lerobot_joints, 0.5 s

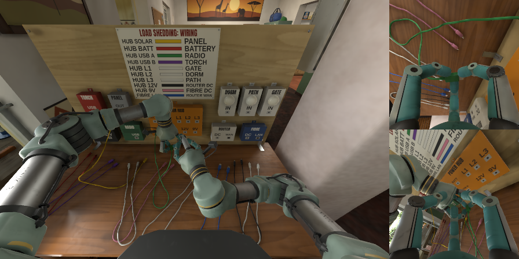R joints 57 19 -82 133 7 -104 -86, 505 48 264, 92 38 0, 7 -16 -98, 32, tips 0 -24 147, 21 12 147, -21 12 147. L joints 91 26 -89 84 122 -107 -51, 575 119 158, 7 -3 -100, 79 61 3, 18, tips 0 16 131, 15 -6 131, -17 -9 132. Torso joints 358. Base. Head 0 36. Camera 114 0 608, 81 0 -59, 0 -100 0
{"right_j1.pos": 56.5, "right_j2.pos": 18.7, "right_j3.pos": -82.0, "right_j4.pos": 133.4, "right_j5.pos": 7.0, "right_j6.pos": -103.7, "right_j7.pos": -86.1, "right_grip.pos": 23, "right_thumb_x.pos": 0.0, "right_thumb_y.pos": -24.0, "right_thumb_z.pos": 146.7, "right_index_x.pos": 21.2, "right_index_y.pos": 12.3, "right_index_z.pos": 146.8, "right_middle_x.pos": -20.8, "right_middle_y.pos": 12.3, "right_middle_z.pos": 146.9, "left_j1.pos": 90.9, "left_j2.pos": 25.5, "left_j3.pos": -88.9, "left_j4.pos": 83.8, "left_j5.pos": 122.0, "left_j6.pos": -106.5, "left_j7.pos": -50.5, "left_grip.pos": 13, "left_thumb_x.pos": 0.0, "left_thumb_y.pos": 16.2, "left_thumb_z.pos": 130.8, "left_index_x.pos": 14.5, "left_index_y.pos": -6.2, "left_index_z.pos": 130.7, "left_middle_x.pos": -16.5, "left_middle_y.pos": -9.1, "left_middle_z.pos": 131.7, "t1.pos": 358.3, "forward.pos": 0.0, "left.pos": 0.0, "turn_left.pos": 0.0, "pan.pos": 0.1, "tilt.pos": 36.0}

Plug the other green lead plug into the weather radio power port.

{"right_j1.pos": 54.2, "right_j2.pos": 11.1, "right_j3.pos": -86.1, "right_j4.pos": 127.6, "right_j5.pos": 2.5, "right_j6.pos": -103.6, "right_j7.pos": -85.4, "right_grip.pos": 23, "right_thumb_x.pos": 0.0, "right_thumb_y.pos": -24.6, "right_thumb_z.pos": 146.4, "right_index_x.pos": 21.9, "right_index_y.pos": 12.6, "right_index_z.pos": 146.5, "right_middle_x.pos": -20.7, "right_middle_y.pos": 12.3, "right_middle_z.pos": 147.0, "left_j1.pos": 100.8, "left_j2.pos": 31.9, "left_j3.pos": -92.8, "left_j4.pos": 92.3, "left_j5.pos": 130.5, "left_j6.pos": -106.0, "left_j7.pos": -33.8, "left_grip.pos": 2, "left_thumb_x.pos": 0.0, "left_thumb_y.pos": 14.1, "left_thumb_z.pos": 129.6, "left_index_x.pos": 8.5, "left_index_y.pos": -7.5, "left_index_z.pos": 127.7, "left_middle_x.pos": -8.0, "left_middle_y.pos": -3.9, "left_middle_z.pos": 126.8, "t1.pos": 358.6, "forward.pos": 0.0, "left.pos": -0.1, "turn_left.pos": 0.0, "pan.pos": 0.1, "tilt.pos": 36.0}
